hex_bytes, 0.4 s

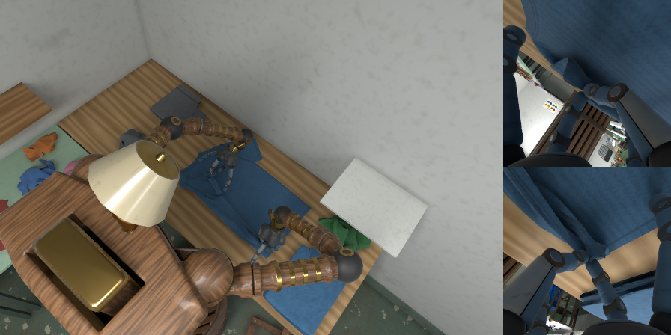R 167 1661 493, -17 96 -21, 77 0 -63, 0, tips 0 -10 179, 115 0 177, 1 10 179, -116 0 177. L -117 1660 891, -61 64 -47, 51 77 39, 0, tips 0 7 178, 116 0 177, 0 -11 179, -116 0 177. Base. Camera 2520, 5 87 49, 100 -6 0

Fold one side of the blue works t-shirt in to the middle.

80A7FE7F8800800800FFF8008008008008008008008008008008008008038167F280C81F81DFFF800800800800800800800800800800800800800800800
